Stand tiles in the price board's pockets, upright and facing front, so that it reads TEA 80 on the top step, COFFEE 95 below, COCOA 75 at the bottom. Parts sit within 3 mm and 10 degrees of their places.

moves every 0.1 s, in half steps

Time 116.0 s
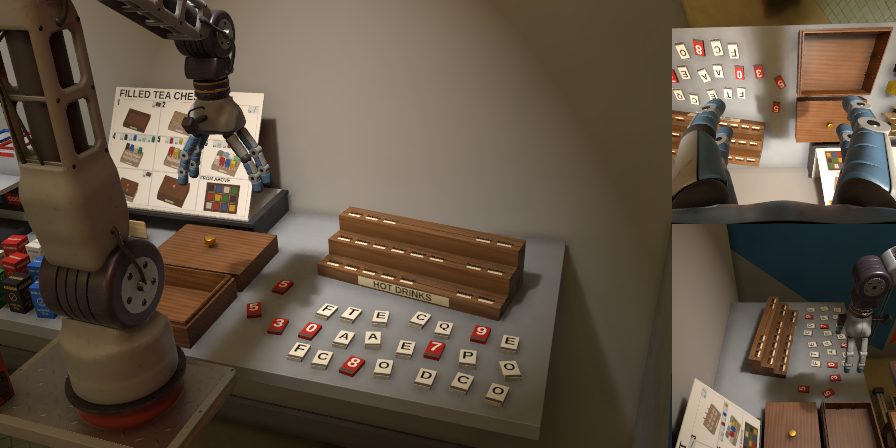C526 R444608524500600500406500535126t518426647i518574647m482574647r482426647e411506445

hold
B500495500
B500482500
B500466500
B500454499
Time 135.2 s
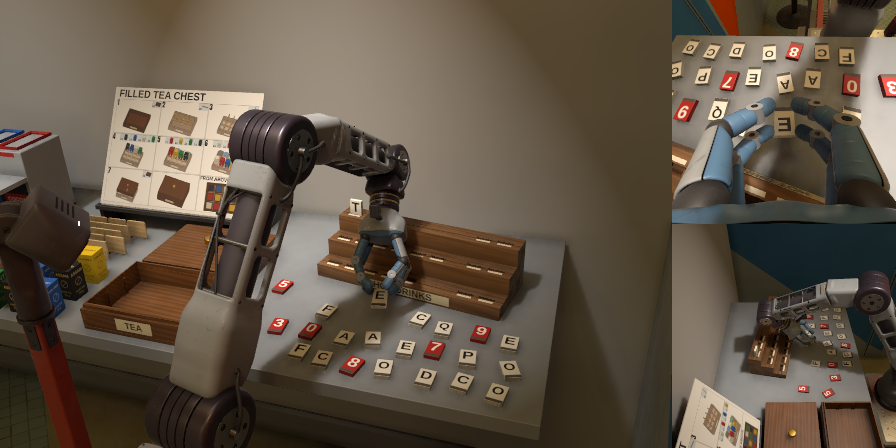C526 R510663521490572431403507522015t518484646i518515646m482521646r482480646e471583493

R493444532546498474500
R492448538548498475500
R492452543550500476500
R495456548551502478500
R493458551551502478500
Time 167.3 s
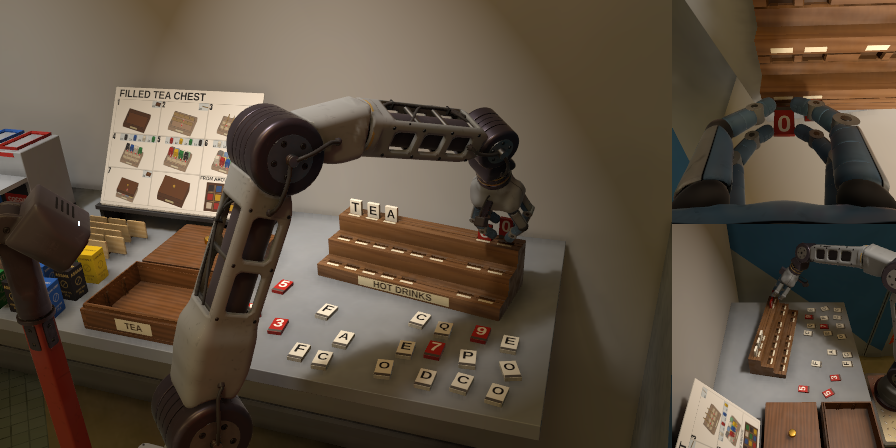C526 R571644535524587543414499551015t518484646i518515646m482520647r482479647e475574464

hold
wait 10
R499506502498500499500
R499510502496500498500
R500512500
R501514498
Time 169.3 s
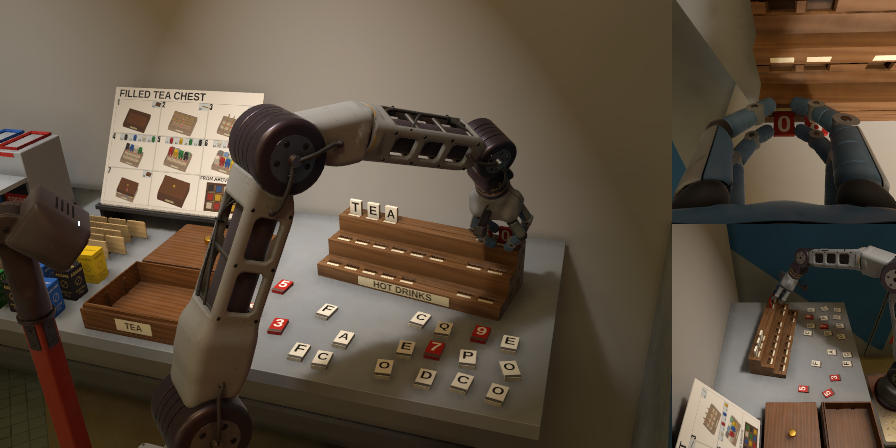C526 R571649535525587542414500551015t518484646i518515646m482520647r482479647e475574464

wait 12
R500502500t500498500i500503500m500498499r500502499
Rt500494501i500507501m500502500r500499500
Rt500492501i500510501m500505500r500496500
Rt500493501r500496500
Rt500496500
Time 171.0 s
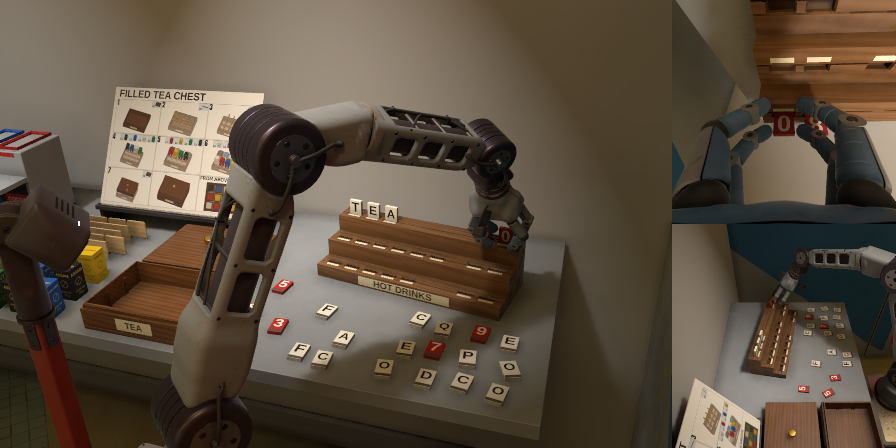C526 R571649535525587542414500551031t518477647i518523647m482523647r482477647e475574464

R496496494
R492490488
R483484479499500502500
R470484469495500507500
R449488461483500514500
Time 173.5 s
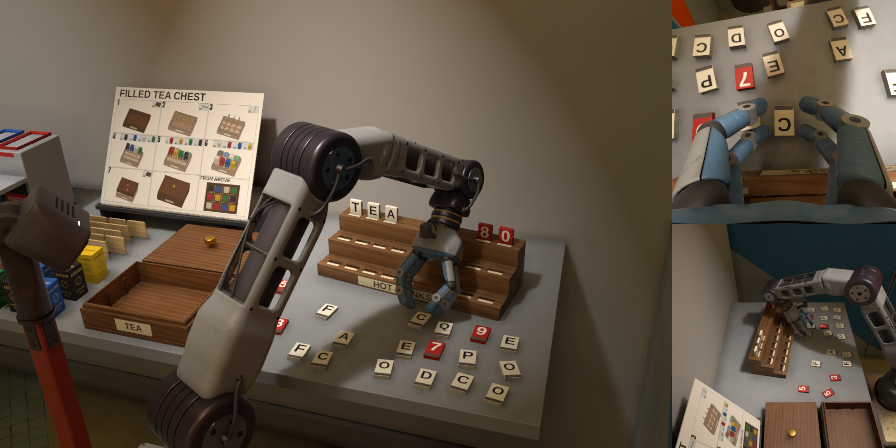C526 R530672513466576445415500552034t518475647i518525647m482525647r482475647e487589489

R500516500
R500506500
R500502500
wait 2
Rt500503500i500496500m500496500r500504500
R500500500497500501500t500507500i500493500m500493500r500508500
Rt500510500i500490500r500511500
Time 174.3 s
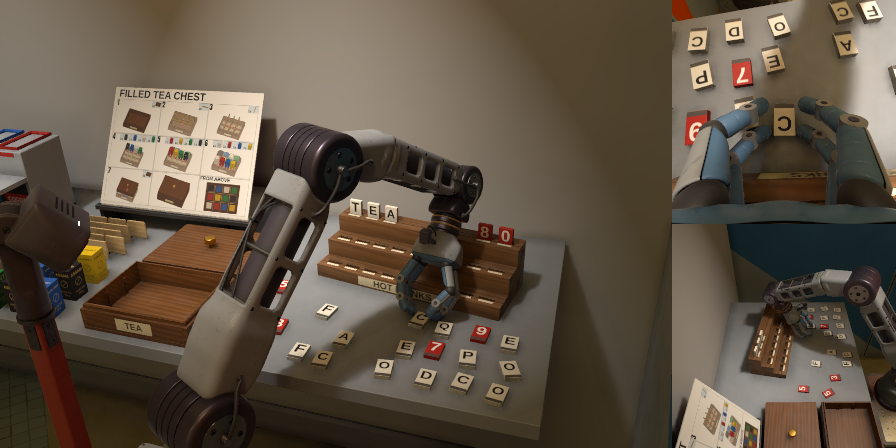C526 R530674513466575444415500552029t518478647i518522647m482522647r482478647e488589490

Rt500505500i500495500m500495500r500506500
Rt500504500i500495500m500499500r500500499
Rt500500499i500498499m500495498r500505498
hold
hold
R498500495
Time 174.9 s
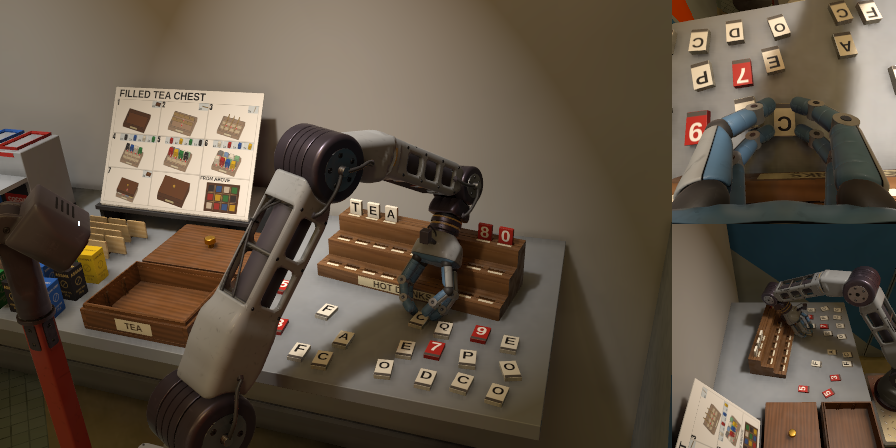C526 R530674513466575444415500552015t518484646i518515646m482520647r482480647e488589490

R493500491
R488500482
R483500475
R481500472
R481500474
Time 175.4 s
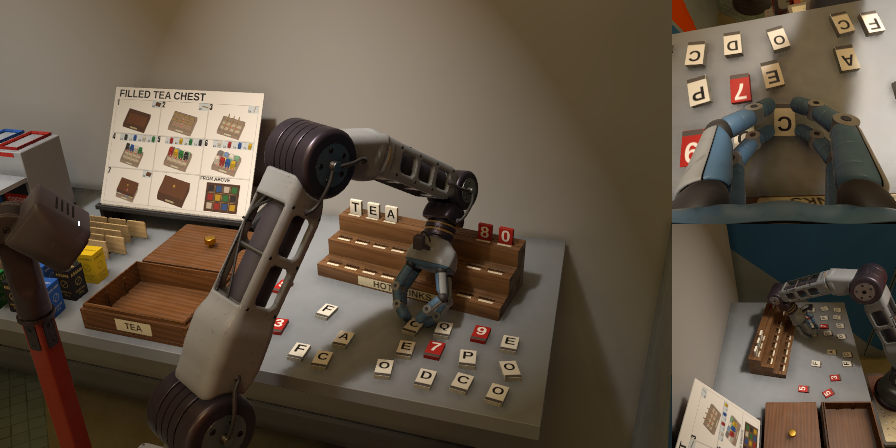C526 R526674507466575444415500552015t518484646i518515646m482520647r482481647e485586486

R486500481
R490500487
hold
R499500497
hold
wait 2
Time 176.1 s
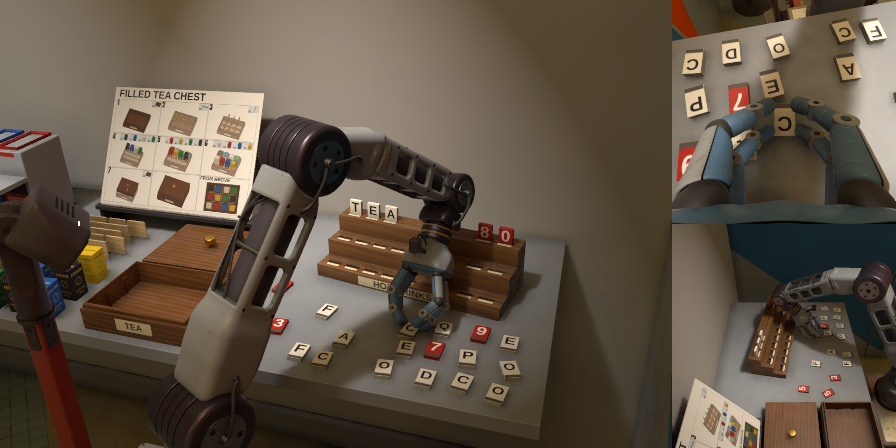C526 R524674505466575444415500552015t518484646i518515646m482520647r482481647e483584484

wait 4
R500500500497500501500t500498500i500502500m500497499r500502499
Rt500495501i500506501m500501500r500498500
Rt500492501i500509501m500504500r500495500
Rt500493501i500508501m500505500r500495500
R500500500
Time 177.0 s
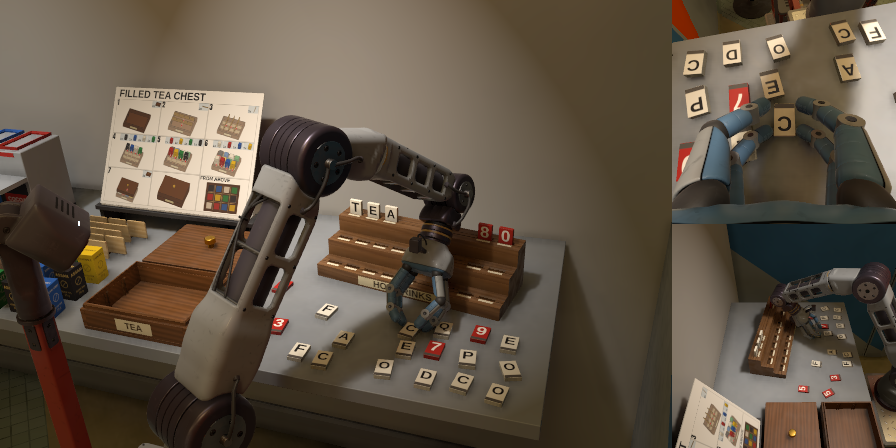C526 R524674505465574443415500552030t518477647i518522647m482523647r482477647e483584485

R499498502497502503500i500503500m500502500
R500496504491502505500
R502500505482502512500
R504502506473500517500
R504504506476500516500
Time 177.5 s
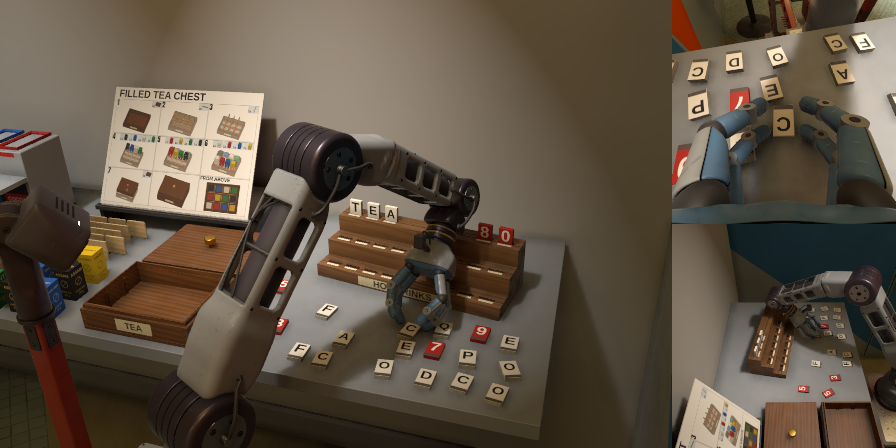C526 R524673506459563435415500553034t518475647i518525647m482525647r482475647e488590490

R503502503482500512500
R502502501
R500504500
hold
R500502500
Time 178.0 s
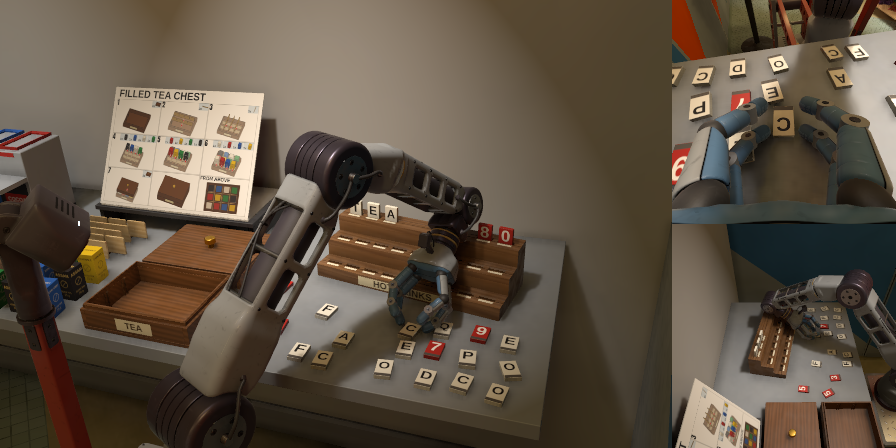C526 R524673506456556430415500553034t518475647i518525647m482525647r482475647e491594494

hold
hold
R500500500497500501500t500504500i500496500m500496500r500504500
Rt500507500i500493500m500493500r500508500
Rt500505500i500490500m500490500r500506500
Rt500505500i500495500m500495500r500506500
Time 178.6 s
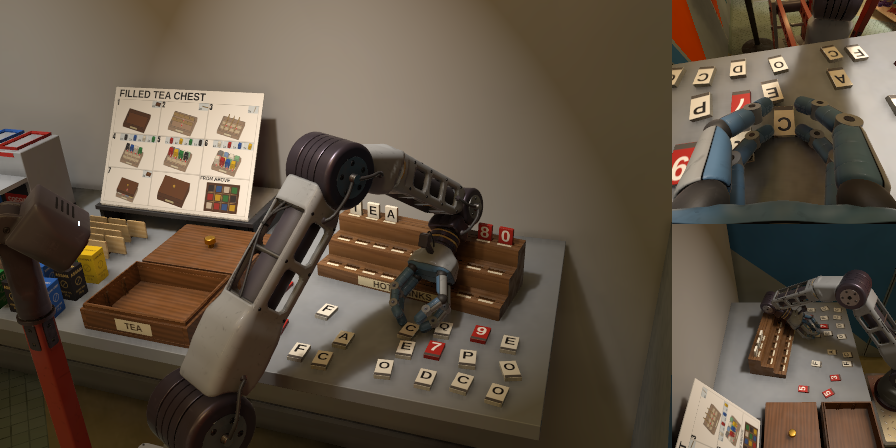C526 R524673506456555429415500553021t518481647i518518647m482520647r482479647e492594494

Rt500505500i500495500m500500499r500501500
Rt500502499i500498499m500496498r500506498
hold
R500498500r500505498
R497482503504500495500m500495499
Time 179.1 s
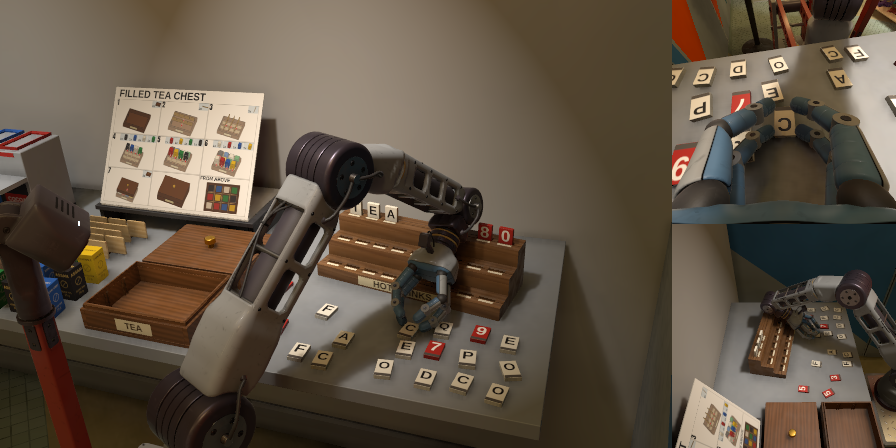C526 R524673506456555429415500553016t518483646i518515646m482521647r482480647e492594494

R493464506511498490500
R487450516520494480500
R478446525525492472500
R470448533530490465500
R467452540536490463500
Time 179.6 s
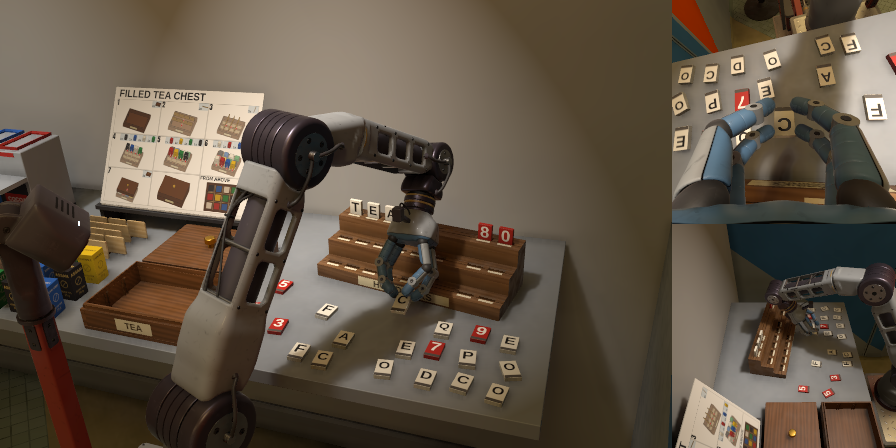C526 R519661513477578442413510548016t518483646i518515646m482521647r482480647e477582485

R464456548540490463500
R462460551542490464500
R461466555543490466500
R461470559544490469500
R459472565548492471500
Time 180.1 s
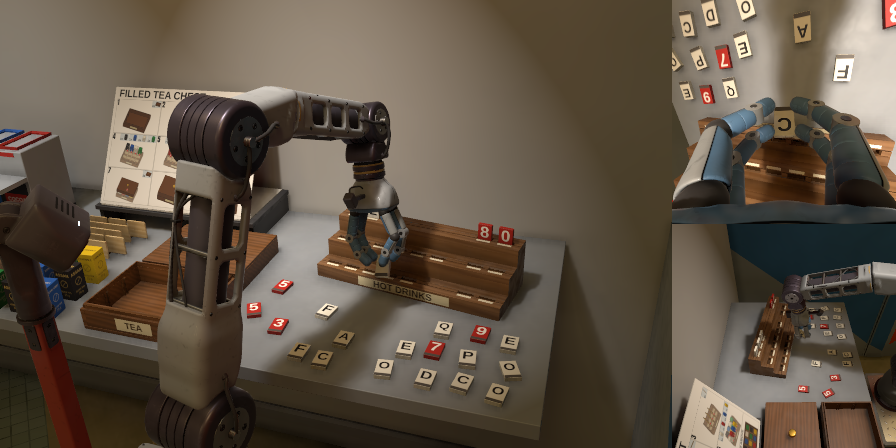C526 R510652529509597477413519546016t518483646i518515646m482521647r482480647e455570468

R457476569551492474500
R457482573552494477500
R457486579552494481500
R454492585554494486500
R455500588555496489500
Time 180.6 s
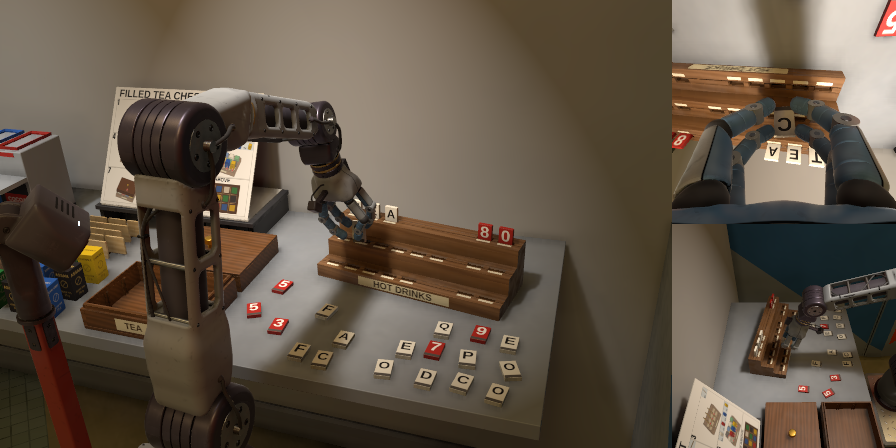C526 R498648552527593525414512550016t518483646i518515646m482521647r482480647e444566454

R462512584550498496500
R470522574541500500500
R484530552525500502500
R494530530
R499522513
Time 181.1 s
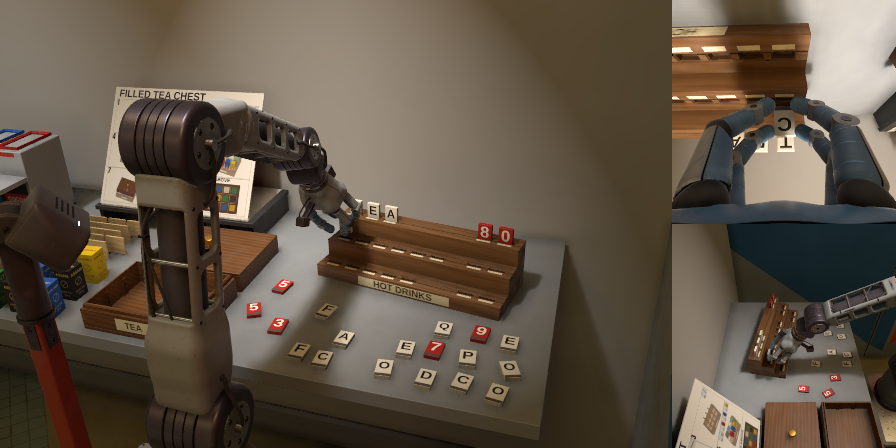C526 R493653567528584547414500551016t518483646i518515646m482521647r482480647e443566455

R500510504502500501500
R500500500
hold
hold
hold
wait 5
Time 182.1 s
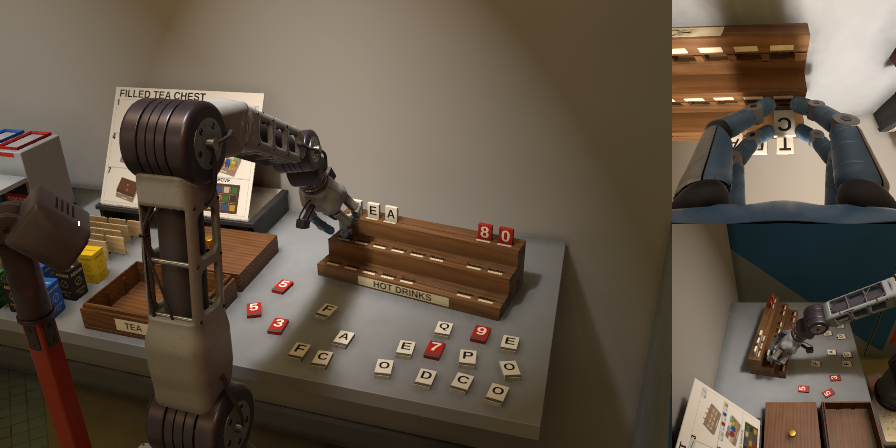C526 R493654567528583548414499551016t518483646i518515646m482521647r482480647e444566455

R503506499501500503500
R503512499502500505500
R501514498
R501514498
R500516500
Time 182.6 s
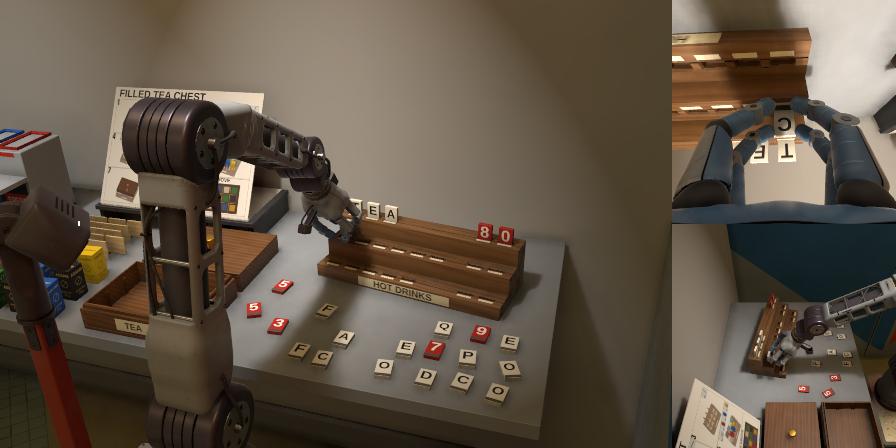C526 R493657567526583549414497551016t518483646i518515646m482521647r482480647e444567456

R500516500
hold
R500502500
hold
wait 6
R500502500i500501500m500496499r500504499
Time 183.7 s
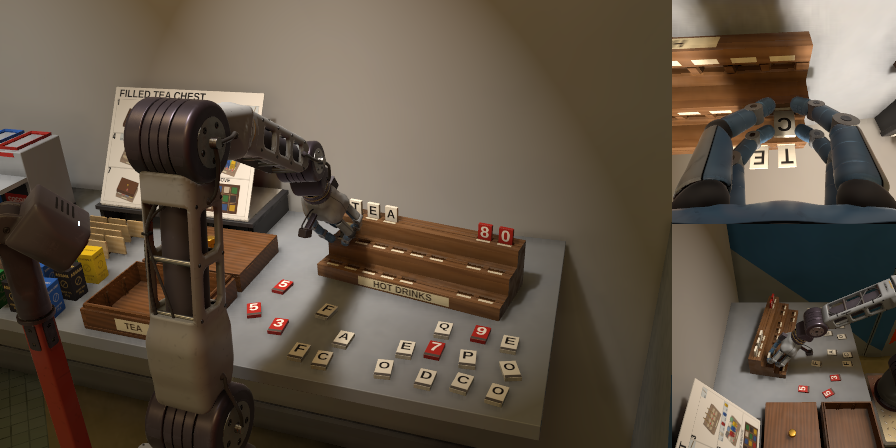C526 R493659567526583549414497551016t518483646i518515646m482521647r482480647e444567457

Rt500497500i500504500m500499499r500500499
Rt500493501i500508501m500503500r500496500
Rt500492501i500509501m500504500r500495500
Rm500504500r500495500
R498500499r500497500
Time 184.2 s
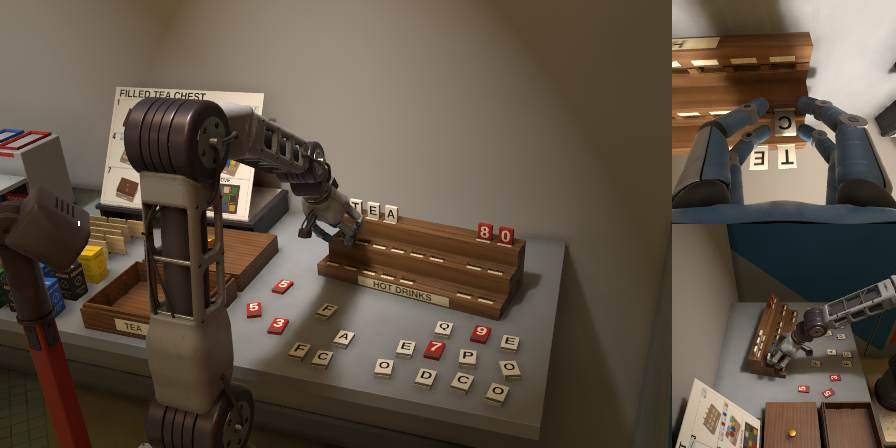C526 R493659567526583549414497551033t518475647i518524647m482524647r482475647e445567457

R496496494m500501500r500499500
R495492487
R499486473499500497500
R508482456495500496500
R527482433483494488500
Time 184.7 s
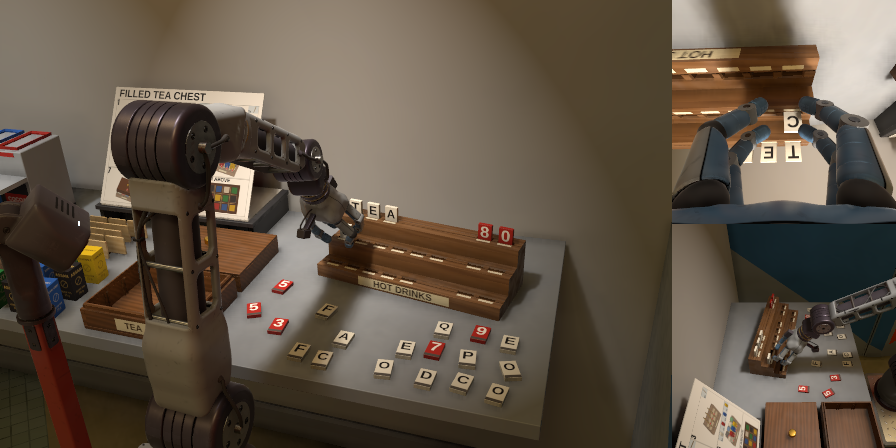C526 R494656559528584547414501550034t518475647i518525647m482525647r482475647e442566451

R546484415470490483500
R562488403460490482500
R573492397453490484500
R578494396449490487500
R579496399445492491500
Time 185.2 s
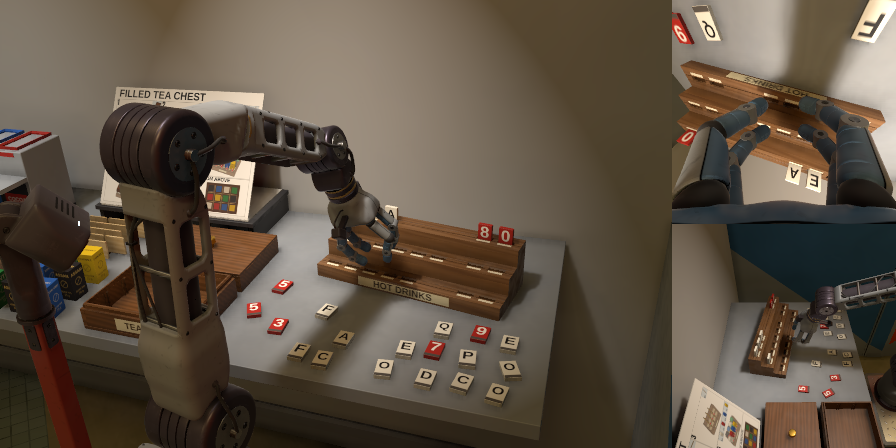C526 R512653531537592515411530534034t518475647i518525647m482525647r482475647e441566446

R581502400443494495500
R584504401442496499500
R583506405441498505500
R580508411441498509500
R580512417442498514500
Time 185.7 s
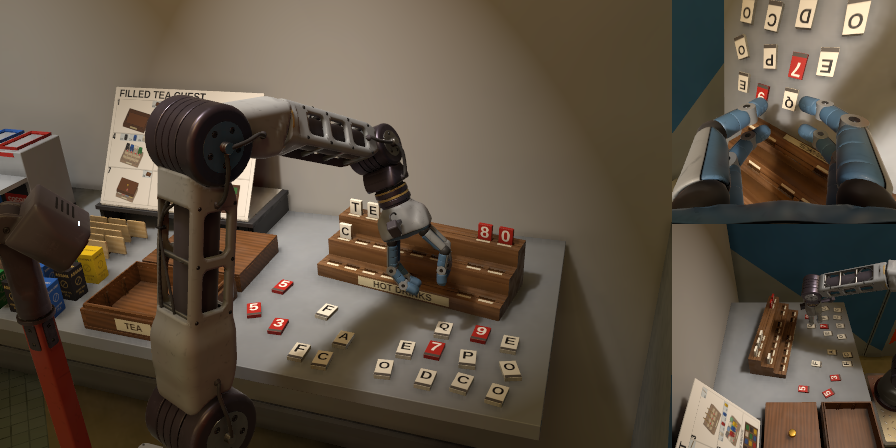C526 R534654504533589468408538511034t518475647i518525647m482525647r482475647e451567457

R578516421442500518500
R577520422443502521500
R576524426444504524500
R573530433447506527500
R568534440450506529500
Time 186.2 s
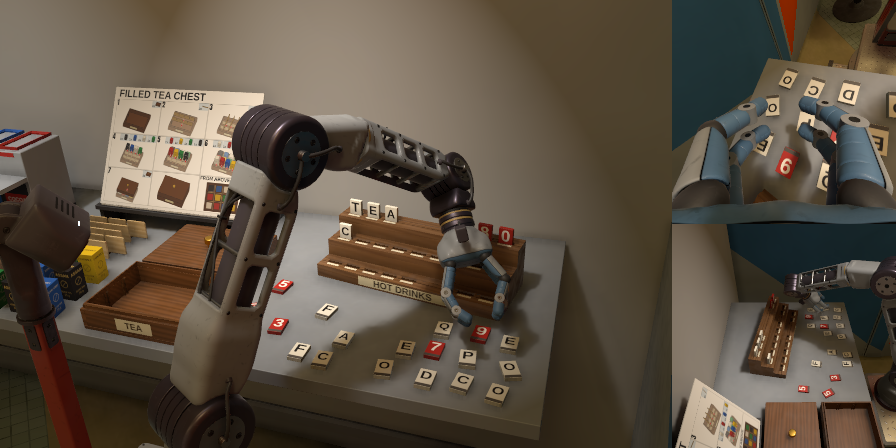C526 R553660483513568428402518499034t518475647i518525647m482525647r482475647e475577474

R556536450458504527500
R543538462465504524500
R527536477475504517500
R516532487486502511500
R507518494493500506500
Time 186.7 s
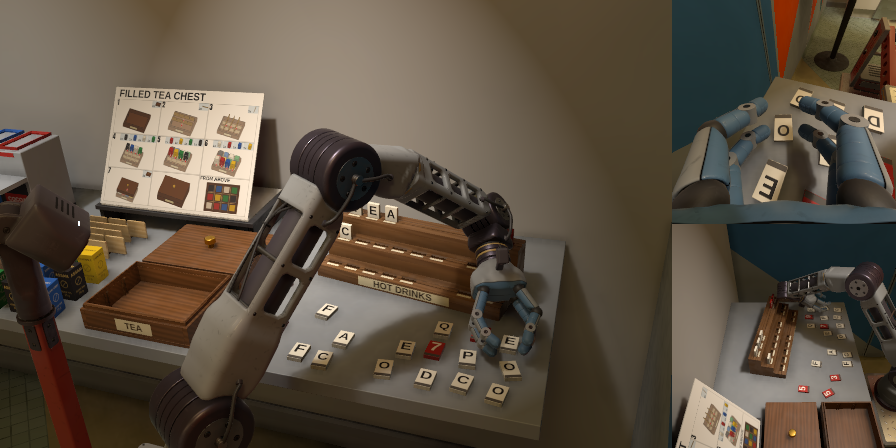C526 R562668476500550413400500500034t518475647i518525647m482525647r482475647e494590483

R503506499
hold
hold
R500516500
R499530502503500499500
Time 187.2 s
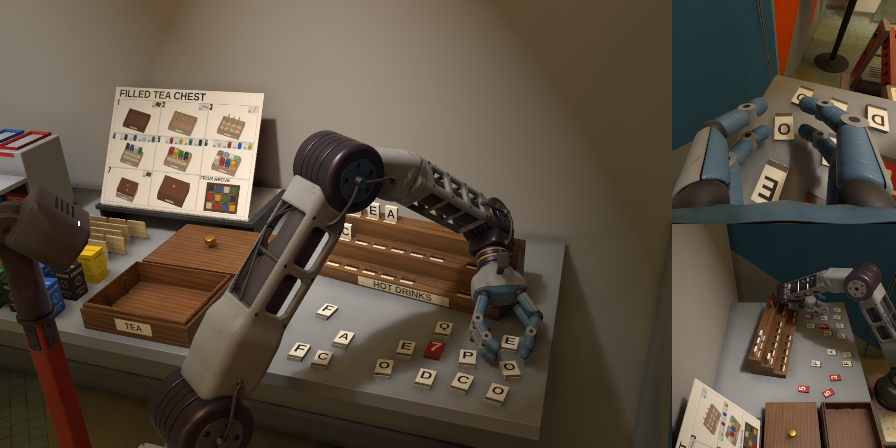C526 R562671476500549413400500500034t518475647i518525647m482525647r482475647e495591484

R499528502
R500516500
hold
hold
R500502500498500499500t500502500i500498500m500498500r500502500
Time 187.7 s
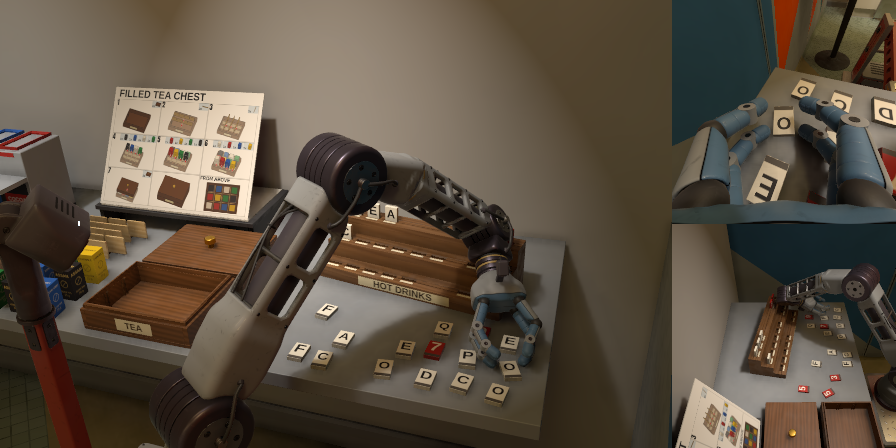C526 R562674476500550413400500500034t518475647i518525647m482525647r482475647e496592485

Rt500506500i500495500m500495500r500505500
Rt500509500m500491500r500509500
Rt500505500i500495500m500490500r500505500
Rt500505500i500495500m500494500r500505500
Rt500503500i500495500m500499499r500500499
